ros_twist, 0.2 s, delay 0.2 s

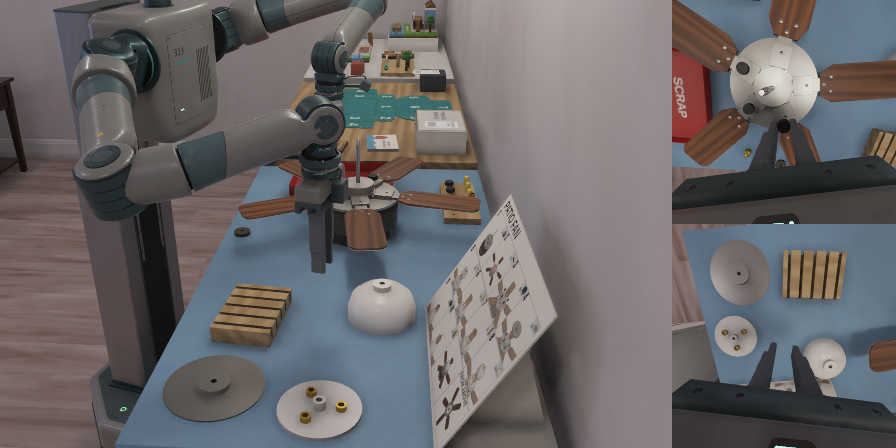R 604 -402 197, 0 0 -100, -3 100 0, 28. L 447 69 196, 0 0 -100, 46 -89 0, 23. Base. Camera 994 -1384 771, -31 85 -43, 94 34 -1

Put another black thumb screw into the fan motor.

right_twist: {linear: {x: 0.000, y: 0.000, z: 0.000}, angular: {x: 0.00, y: 0.00, z: 0.00}}
right_gripper: {position: 0.028}
left_twist: {linear: {x: 0.000, y: 0.000, z: 0.000}, angular: {x: 0.00, y: 0.00, z: 0.00}}
left_gripper: {position: 0.000}
cmd_vel: {linear: {x: 0.000, y: 0.000}, angular: {z: 0.00}}
